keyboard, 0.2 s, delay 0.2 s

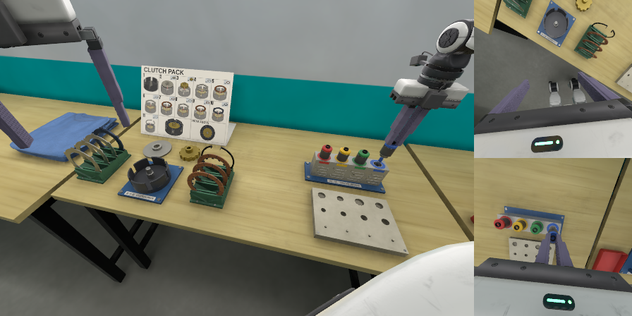R 464 332 454, 0 100 0, 97 0 -23, 14. L -258 166 262, 0 100 0, 91 0 43, 128. Base. Camera 516, 0 66 75, 100 0 0

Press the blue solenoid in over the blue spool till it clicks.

R> a1 f9 x14
